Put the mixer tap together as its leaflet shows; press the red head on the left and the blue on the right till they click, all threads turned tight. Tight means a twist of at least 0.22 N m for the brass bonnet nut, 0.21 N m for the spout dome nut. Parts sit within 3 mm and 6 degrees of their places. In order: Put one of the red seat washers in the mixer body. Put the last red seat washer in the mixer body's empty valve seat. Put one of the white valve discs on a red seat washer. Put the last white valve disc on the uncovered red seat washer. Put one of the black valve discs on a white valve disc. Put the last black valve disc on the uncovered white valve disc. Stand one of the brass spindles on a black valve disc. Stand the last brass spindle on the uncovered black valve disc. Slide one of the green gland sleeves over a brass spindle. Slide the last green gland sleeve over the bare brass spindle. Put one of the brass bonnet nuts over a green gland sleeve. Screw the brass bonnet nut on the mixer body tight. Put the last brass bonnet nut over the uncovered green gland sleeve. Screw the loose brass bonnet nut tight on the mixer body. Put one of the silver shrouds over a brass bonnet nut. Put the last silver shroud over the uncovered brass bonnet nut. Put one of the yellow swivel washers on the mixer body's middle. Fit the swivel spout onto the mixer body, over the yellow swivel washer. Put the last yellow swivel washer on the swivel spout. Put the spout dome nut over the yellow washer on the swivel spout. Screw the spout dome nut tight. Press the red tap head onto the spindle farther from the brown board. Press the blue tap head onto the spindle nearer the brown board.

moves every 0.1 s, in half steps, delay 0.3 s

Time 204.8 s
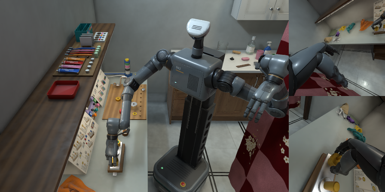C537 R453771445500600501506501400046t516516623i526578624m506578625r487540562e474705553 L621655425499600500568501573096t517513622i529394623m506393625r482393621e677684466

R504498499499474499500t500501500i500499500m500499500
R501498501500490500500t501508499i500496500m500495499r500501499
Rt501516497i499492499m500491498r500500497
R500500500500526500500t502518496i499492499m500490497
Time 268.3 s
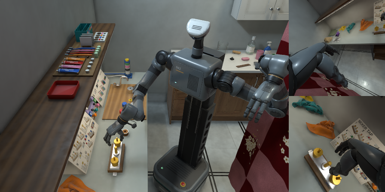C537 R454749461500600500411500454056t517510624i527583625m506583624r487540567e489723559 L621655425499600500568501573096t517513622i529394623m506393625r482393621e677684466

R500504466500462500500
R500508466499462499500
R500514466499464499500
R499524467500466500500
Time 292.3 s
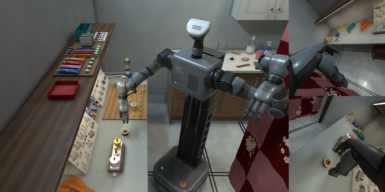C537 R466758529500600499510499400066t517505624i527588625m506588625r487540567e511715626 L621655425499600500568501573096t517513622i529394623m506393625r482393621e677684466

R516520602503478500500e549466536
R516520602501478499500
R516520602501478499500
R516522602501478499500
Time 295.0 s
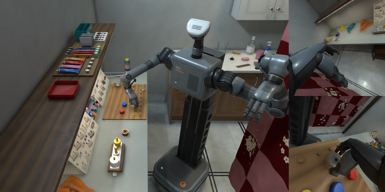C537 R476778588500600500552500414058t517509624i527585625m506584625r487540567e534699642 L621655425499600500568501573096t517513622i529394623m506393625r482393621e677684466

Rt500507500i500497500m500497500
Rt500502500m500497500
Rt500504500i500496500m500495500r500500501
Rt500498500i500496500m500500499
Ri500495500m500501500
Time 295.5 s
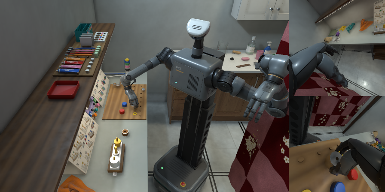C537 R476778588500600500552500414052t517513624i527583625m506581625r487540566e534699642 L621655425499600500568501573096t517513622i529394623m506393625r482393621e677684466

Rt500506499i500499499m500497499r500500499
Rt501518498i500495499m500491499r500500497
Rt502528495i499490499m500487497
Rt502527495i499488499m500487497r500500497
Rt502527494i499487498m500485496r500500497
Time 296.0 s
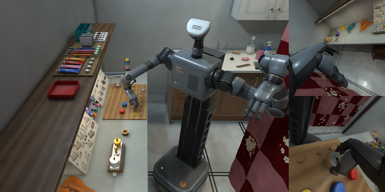C537 R476778588500600500552500414050t517513623i527580625m506580624r487540566e534699642 L621655425499600500568501573096t517513622i529394623m506393625r482393621e677684466

Rr500500497
Ri499487498r500500497
Rr500500497
hold
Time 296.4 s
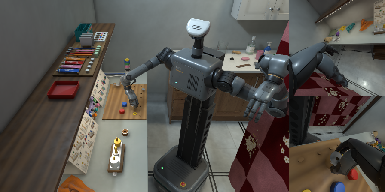C537 R476779588500600500552500414047t517516623i527580625m506579624r487540562e534699642 L621655425499600500568501573096t517513622i529394623m506393625r482393621e677684466

R500498500r500501497
R500490500
R500480497
R496472484500504500500r500501499
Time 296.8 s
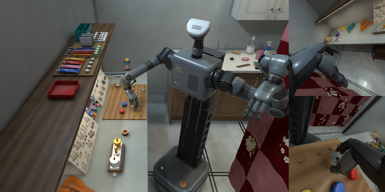C537 R476778588500600500552500414047t517516624i527580625m506579624r487541559e534699642 L621655425499600500568501573096t517513622i529394623m506393625r482393621e677684466

R491468467500512500500
R485468445500520500500
R481468426500524500500
R479468412500528500500
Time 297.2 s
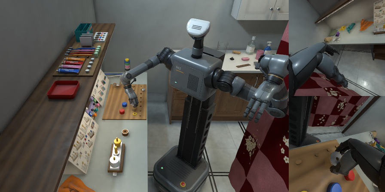C537 R475773584500600500548500412047t517516624i527580625m506579624r487542557e534698643 L621655426499600500568501573096t517513622i529394623m506393625r482393621e677684466

R476468406500532500500
R476470403500534500500
R476472403499534501500
R476472403499532501500
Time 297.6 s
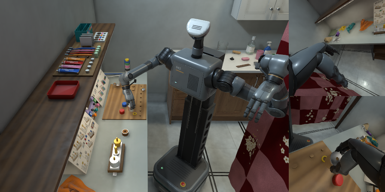C537 R471767569500600501532501405047t517516624i527580625m506579624r487542557e531701641 L621655425499600500568501573096t517513622i529394623m506393625r482393621e677684466

R476474403497532500500
R476474403497534500500
R476476403500534500500
R474476402500534500500e457550439
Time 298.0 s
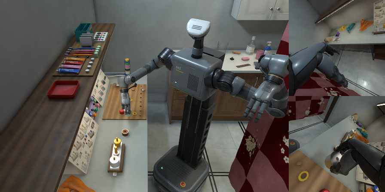C537 R465761545500600500505500400047t517516624i527580625m506579624r487542557e521710634 L621655425499600500568501573096t517513622i529394623m506393625r482393621e677684466

R474478402499534501500
R476478403499534501500
R477480402500534500500
R477482402500534500500
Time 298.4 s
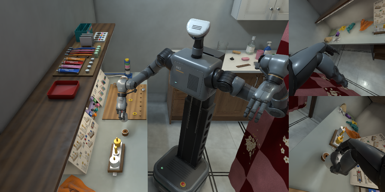C537 R461756527500600500483501401047t517516624i527580625m506579624r487542557e514717625 L621655425499600500568501573096t517513622i529394623m506393625r482393621e677684466

R474482402499534501500
R476484403499532501500
R477488408500532500500
R480494419500528500500
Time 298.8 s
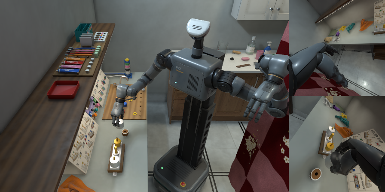C537 R455752503500600500456500410047t517516624i527580625m506579624r487542557e502727601 L621655425499600500568501573096t517513622i529394623m506393625r482393621e677684466

R484500432499522501500
R489508455499516501500
R493510476500510500500
R497506491
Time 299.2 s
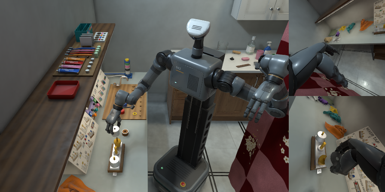C537 R450750484500600501438501421047t517516624i527580625m506579624r487542557e497730582 L621655425499600500568501573096t517513622i529394623m506393625r482393621e677684466

hold
hold
R500500500
hold
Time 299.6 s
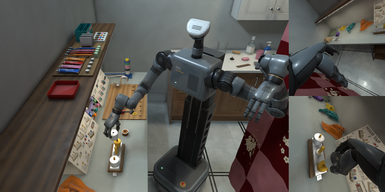C537 R450752481500600501435501424047t517516624i527580625m506579624r487542557e497730579 L621655425499600500568501573096t517513622i529394623m506393625r482393621e677684466

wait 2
R507500502
R514500503
R520500506
R520500506
R515500504
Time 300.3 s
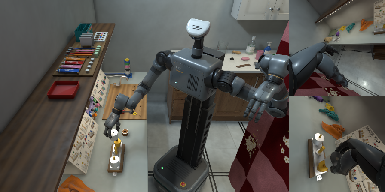C537 R450752481500600501435501424047t517516624i527580625m506579624r487542557e498730579 L620655425499600500568501573096t517513622i529394623m506393625r482393621e677684466

R510502502
R504506499
R501512499
R500520500
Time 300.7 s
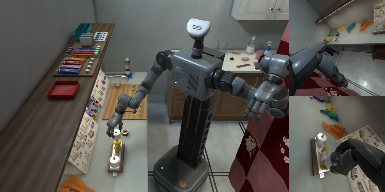C537 R454752482500600501435500424047t517516624i527580625m506579624r487542557e500731581 L621655425499600500568501573096t517513622i529394623m506393625r482393621e677684466

R500528500
R500536503
R500540500
R500540500t504526494r500501500
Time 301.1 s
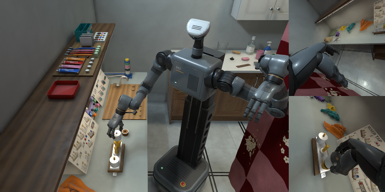C537 R454755482500600501435501424047t517516624i527580625m506579624r487542557e501732581 L621655425499600500568501573096t517513622i529394623m506393625r482393621e677684466

R500538500
R500532500
R500526500
R501520501
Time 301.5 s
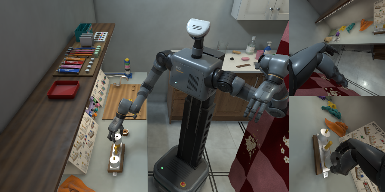C537 R454763482500600501435501424047t517516624i527580625m506579624r486542557e503732582 L621655425499600500568501573096t517513622i529394623m506393625r482393621e677684466

R500512500
R500506500
hold
Rt501527494
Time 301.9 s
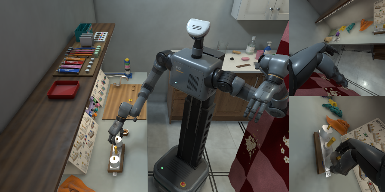C537 R454769482500600501435501424047t518516624i527580625m506579624r486543557e504733583 L621655425499600500568501573096t517513622i529394623m506393625r482393621e677684466

hold
Rt501520496i499490499m500489497
Rt501507499i500497500m500496499
Rt501500500i500501500m500501500
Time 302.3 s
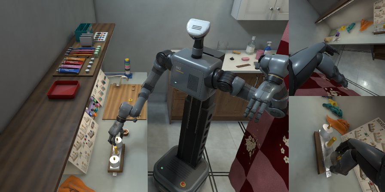C537 R454770482500600501435501424047t518516624i527580625m506579624r486543557e504733583 L621655425499600500568501573096t517513622i529394623m506393625r482393621e677684466

Rt501499500i500501500
Rt501499500i500502500m500502500
Rt500498500i500502500m500502500
Rt500494500i501506500m500506500r500499501
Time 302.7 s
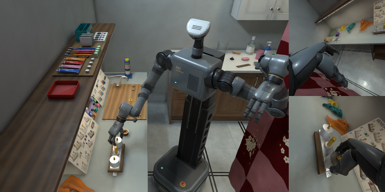C537 R454770482500600501435501424051t518513624i527581625m506581624r486543557e504733583 L621655425499600500568501573096t517513622i529394623m506393625r482393621e677684466

Rt499491500i501508500m500508500r500499505
Ri500505500m500506500r500497507
Rt499496500r500498507
Rr500499505
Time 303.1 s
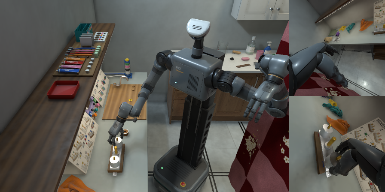C537 R454770482500600501435501424062t518508624i527587625m506586624r487542558e504733583 L621655425499600500568501573096t517513622i529394623m506393625r482393621e677684466

hold
hold
R500498500r500500501
hold
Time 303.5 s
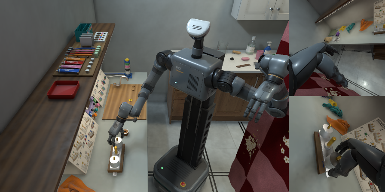C537 R454770482500600501435501424068t517504624i527589625m506589624r487540566e504733583 L621655425499600500568501573096t517513622i529394623m506393625r482393621e677684466

R500490500
R500478500
R500464500
R500454500
R501460501
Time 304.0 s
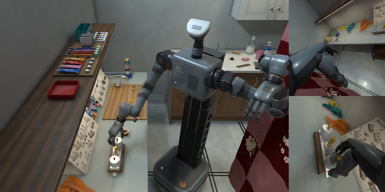C537 R454768482500600501435501424068t517504624i527589625m506589624r487540567e504733582 L621655425499600500568501573096t517513622i529394623m506393625r482393621e677684466

R500472500
R499486501
hold
hold
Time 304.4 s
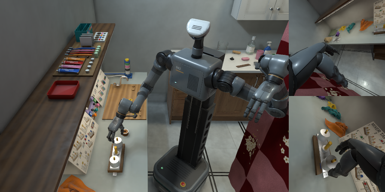C537 R455760482500600501435500424068t517504624i527589625m506589624r487540567e502732582 L621655425499600500568501573096t517513622i529394623m506393625r482393621e677684466

hold
Ri500501500m500499500
Rt500496500i501505500m500489498
Rt500490500i501511500m500467482
Rt500486499i501514499m500460464
Rt500487498i501511499m500469460
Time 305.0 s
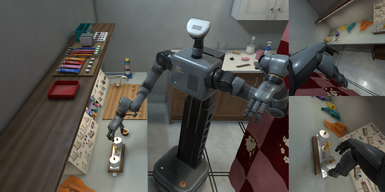C537 R454759482500600501435501424068t517504624i527590625m506588624r487540567e502732582 L621655425499600500568501573096t517513622i529394623m506393625r482393621e677684466

Rm500487472
Rt500497499
Rm500499494
Rm500500496
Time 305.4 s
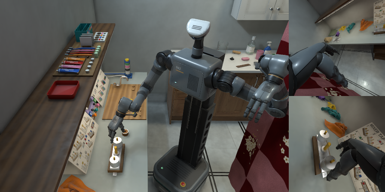C537 R454759482500600501435501424070t517489622i529605624m506545586r487540567e502732582 L621655425499600500568501573096t517513622i529394623m506393625r482393621e677684466

R499494504500502500500t500505502i499494501
R493486513500506500500t500511502i499489501
R483484534500512500500i499490500
R471490559500520500500t500511501i499493499
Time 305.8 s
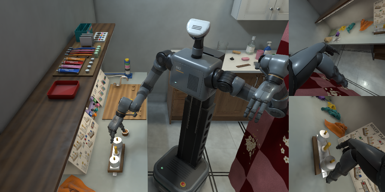C537 R454759482500600501435501424070t517487622i529604624m506544576r487540567e502732582 L621655425499600500568501573096t517513622i529394623m506393625r482393621e677684466

R464498583500528500500i499492493
R460506597500534500500t500504499i499489487
R465512604500534500500t500503496i499489485
R472514606500534500500t500507491i499491490
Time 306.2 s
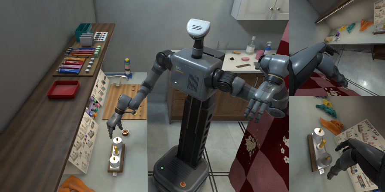C537 R450756491500600500426500432050t517501625i528591625m506544575r487540567e504732588 L621655425499600500568501573096t517513622i529394623m506393625r482393621e677684466

R477516606500536500500t500511485i500497496
R486520606500536500500t500510486i500497499
R493522607501534501500t500506495
R499520607501532501500t500501504i499494499m500500498r500500499
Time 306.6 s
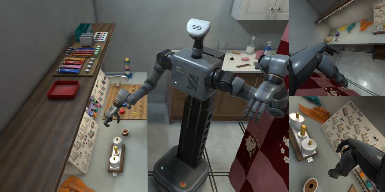C537 R442758514500600500411500454035t517508619i527576610m506544575r487540567e514733599 L621655425499600500568501573096t517513622i529394623m506393625r482393621e677684466

R504520608501532499500t500499500i500499500m500500499r500500501
R508522606501532499500t500501496r500500501
R514522606501532501500t500501495m500500501e566484536
R520522606501532501500t500502498e567480535
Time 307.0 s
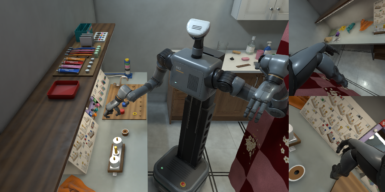C537 R441763537500600499403500477026t517516612i526572609m506544574r487540566e527731609 L621655425499600500568501573096t517513622i529394623m506393625r482393621e677684466

R525522604501530499500t500502500
R530522602501528499500t500502500r500500499
R533524602500528500500
R537522601500528500500
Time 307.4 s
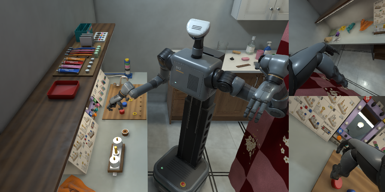C537 R444767558500600500400500498025t517517608i526574609m506544575r487540567e538728615 L621655425499600500568501573096t517513622i529394623m506393625r482393621e677684466

R541520600500526500500e569468511
R543522598503526500500e559456523
R543522598503526500500e551450529
R545522598500526500500e551452520
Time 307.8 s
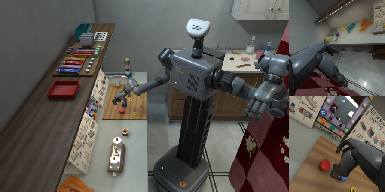C537 R451772580500600499402500519024t517518608i526574609m506544575r487540566e554723619 L621655425499600500568501573096t517513622i529394623m506393625r482393621e677684466

R545522590500524500500e544452522
R541520577500520500500e535458519
R532516558500514500500e528474506
R522514540500510500500e521488496
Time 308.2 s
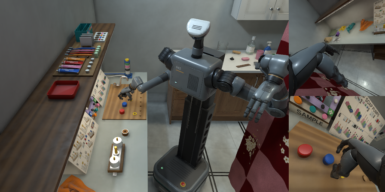C537 R460776601500600500407500538024t517519608i526574609m506544575r487540566e566713624 L621655425499600500568501573096t517513622i529394623m506393625r482393621e677684466

R512508521
R506504509501502499500
hold
hold
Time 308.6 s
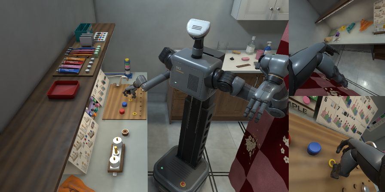C537 R467780615500600499413500549024t517519608i526574609m506544575r487540566e573706625 L621655425499600500568501573096t517513622i529394623m506393625r482393621e677684466

hold
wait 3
R499506499
R500514497
R503524497
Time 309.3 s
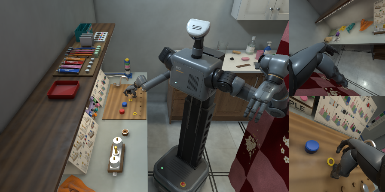C537 R468780616500600500413500549024t517519608i526574609m506544575r487540566e573706625 L621655425499600500568501573096t517513622i529394623m506393625r482393621e677684466

R501528499
R501528499
R501524499t500503500i500497500
R499516499t500501500i500499500e494502503
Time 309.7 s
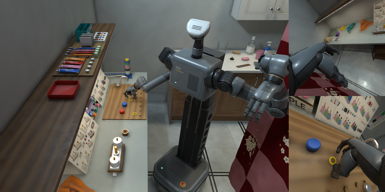C537 R468784615500600500413500549024t517519608i526574609m506544575r487540566e573708624 L621655425499600500568501573096t517513622i529394623m506393625r482393621e677684466

R499510499t500503499i500497499m500500498r500500499e491496511
R500506500t500503500i500498500m500499500r500500501e494496508
Rt500501499i500498499r500501500
Rt500500501i500499500m500500501r500500501
